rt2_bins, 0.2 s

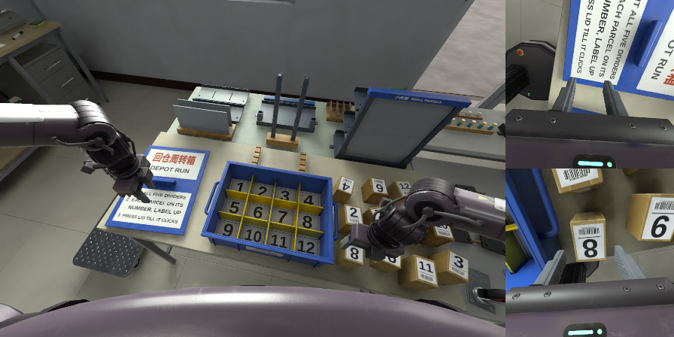R 278 -309 898, 0 0 -100, -32 -95 0, 71. L 432 324 963, 0 0 -100, 100 0 0, 40. Base. Head 0 54. Camera 127 0 1513, 59 0 -81, 0 -100 0

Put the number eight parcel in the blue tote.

0 128 128 110 128 128 128 90 128 128 128 128 128 128 163 128 128 128 128 128
